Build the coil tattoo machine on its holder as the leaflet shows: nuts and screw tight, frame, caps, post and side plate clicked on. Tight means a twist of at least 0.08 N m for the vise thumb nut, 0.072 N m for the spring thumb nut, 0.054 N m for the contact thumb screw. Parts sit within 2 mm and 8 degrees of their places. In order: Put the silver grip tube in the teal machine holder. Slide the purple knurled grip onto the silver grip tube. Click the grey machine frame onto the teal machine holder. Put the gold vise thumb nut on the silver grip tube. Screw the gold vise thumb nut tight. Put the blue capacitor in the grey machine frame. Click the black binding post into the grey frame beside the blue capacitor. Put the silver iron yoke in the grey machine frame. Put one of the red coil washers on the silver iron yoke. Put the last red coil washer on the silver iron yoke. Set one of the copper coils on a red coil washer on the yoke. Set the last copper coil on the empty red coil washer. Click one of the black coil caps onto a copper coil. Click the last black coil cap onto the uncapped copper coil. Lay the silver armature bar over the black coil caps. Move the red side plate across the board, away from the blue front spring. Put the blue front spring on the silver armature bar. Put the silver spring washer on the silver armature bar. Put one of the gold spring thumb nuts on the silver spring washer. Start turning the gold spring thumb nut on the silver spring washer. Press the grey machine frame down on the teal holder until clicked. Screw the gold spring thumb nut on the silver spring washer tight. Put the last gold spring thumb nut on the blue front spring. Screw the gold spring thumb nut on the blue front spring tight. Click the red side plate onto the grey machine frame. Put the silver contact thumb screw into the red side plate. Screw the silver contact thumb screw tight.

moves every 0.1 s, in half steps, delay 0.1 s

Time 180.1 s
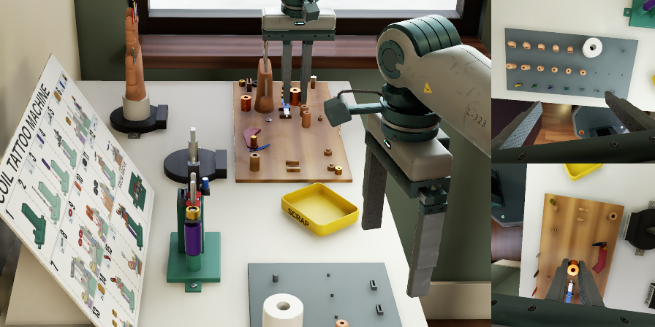C530 R526669597500600500400500498020e570596670 L547650451500600500475500597128e598597385

R460472378e404530398
R460472378e409522393
R460472378e414514391
R461472376
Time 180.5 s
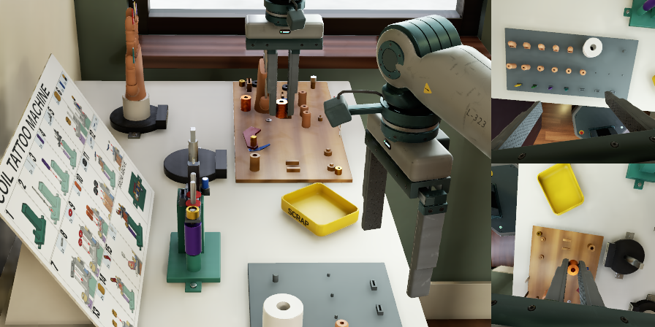C530 R518664575501600500400501498020e553602653 L547651451500600500475500597128e598597385

R463472377
R462472378
R462472378
R460472378
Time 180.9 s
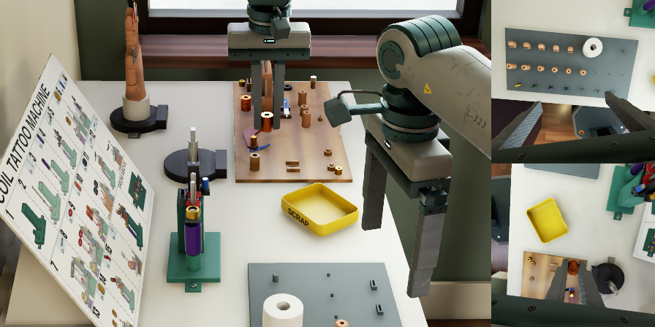C530 R511659553501600500400501498020e539604632 L547651451500600500475500597128e598597384

R460472378
R460472378
R462472378
R462472378
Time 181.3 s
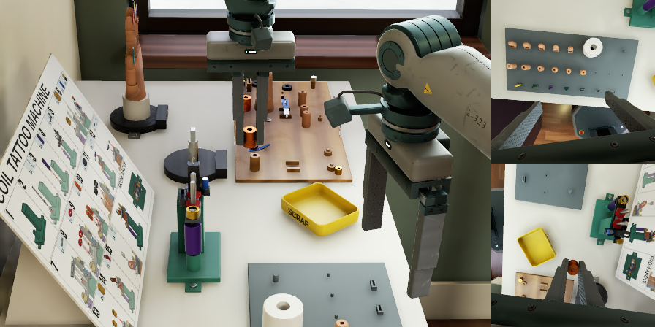C530 R504655531501600500400501498020e531602610 L547651451500600500475500597128e598597384

R458474383
R441482410
R424492445
R424500482
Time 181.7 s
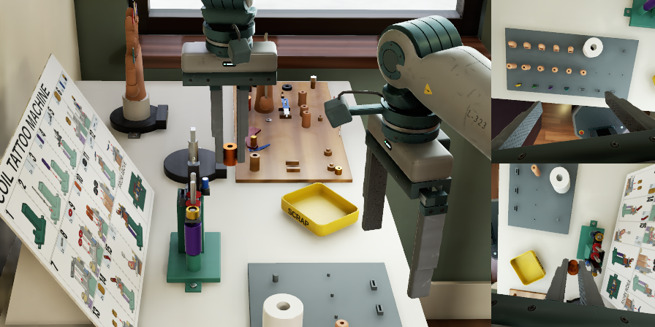C530 R496651510501600501400501498020e526598588 L547651451500600500475500597128e598597384

R438506506
R463504513
R483502512
hold
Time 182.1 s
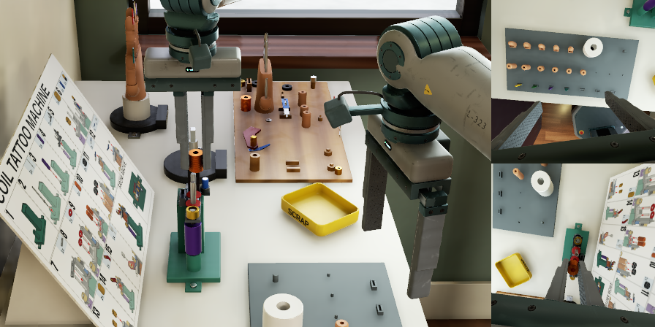C530 R484652508501600500400501498020e526596582 L547651451500600500475500597128e598597384

hold
hold
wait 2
R503498504
R504498506
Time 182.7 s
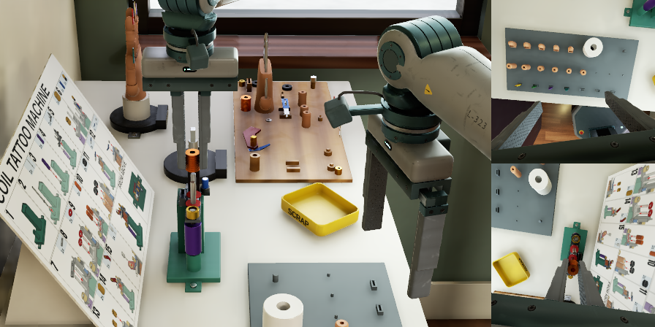C530 R483652509500600500400500498020e526596582 L547651451500600500475500597128e598597384

hold
hold
hold
hold
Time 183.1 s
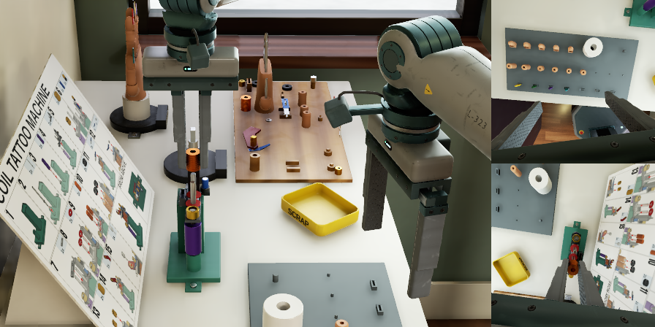C530 R484652509500600500400500498020e526596583 L547651451500600500475500597128e598597384

R502502501
R502506501
R502510501
R502510501
R504508502
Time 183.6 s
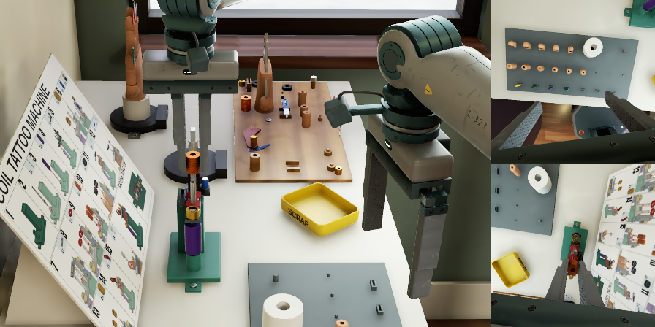C530 R483653509500600500400500498020e526597583 L547651451500600500475500597128e598597384

R503506504
R503506504
R501508503
R502510501
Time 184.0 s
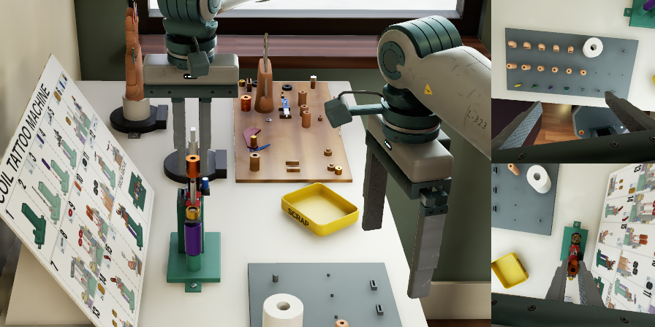C530 R483655509500600500400500498020e526598583 L547651451500600500475500597128e598597384

R502510501e501500494
R504512502e500500496
R503510504
R503512504
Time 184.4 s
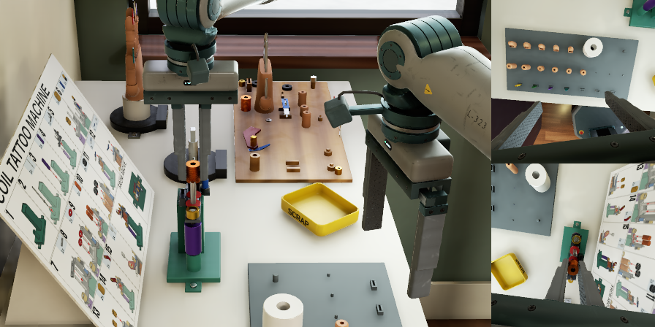C530 R483657509500600500400500498020e526598583 L547651451500600500475500597128e598597384

R501512503
R502512501
R502510501
R504510502
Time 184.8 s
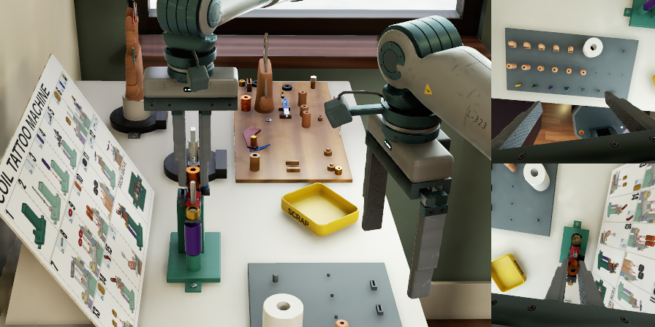C530 R483660509500600500400500498020e527599583 L547651451500600500475500597128e598597384

R503510504
R503510504
R501510503
R502508501
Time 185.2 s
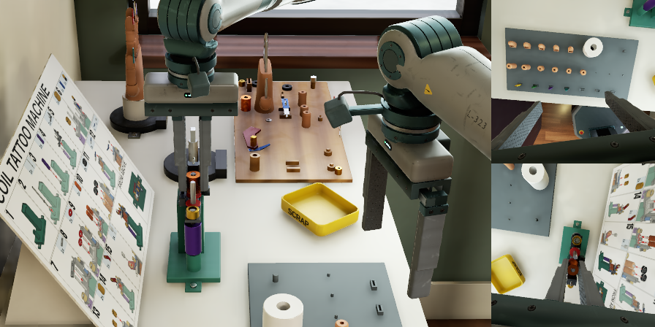C530 R483662509500600500400500498020e527600583 L547651451500600500475500597128e598597384

R502506501
R504504502
hold
hold
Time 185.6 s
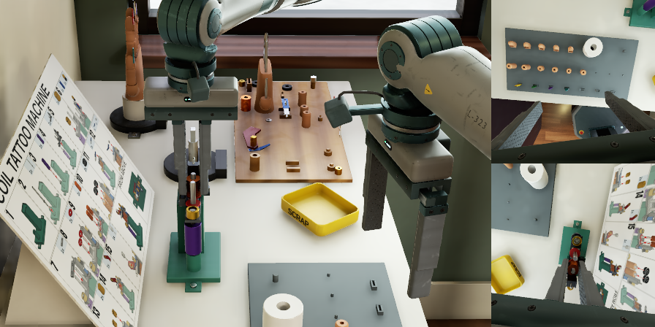C530 R483663509500600500400500498020e527601583 L547651451500600500475500597128e598597384

hold
R501500503500502500510
R501500503500502500508
hold
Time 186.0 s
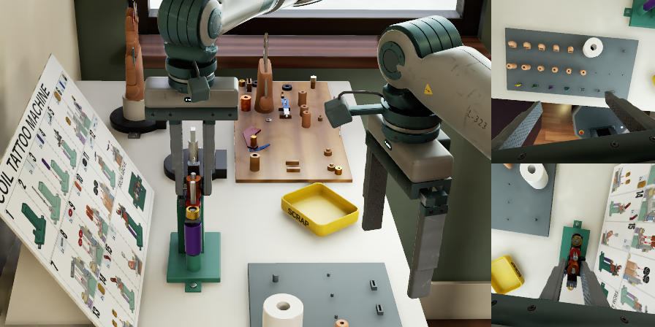C530 R483663509500600500400500498029e527601583 L547651451500600500475500597128e598597384

hold
R504488502
R504468502
R502448505
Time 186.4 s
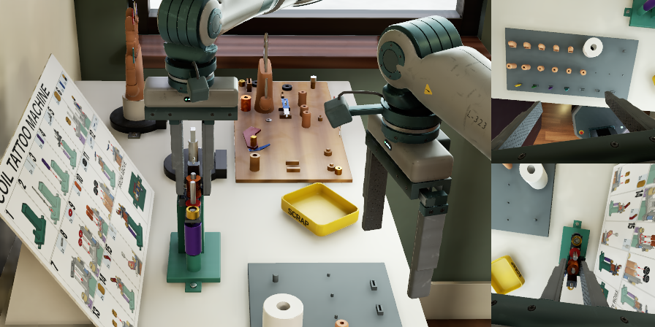C530 R484663509500600500400500499028e527601583 L547651451500600500475500597128e598597384

R503434512
R506436525
R508448539500502500500
R510466553500508500500
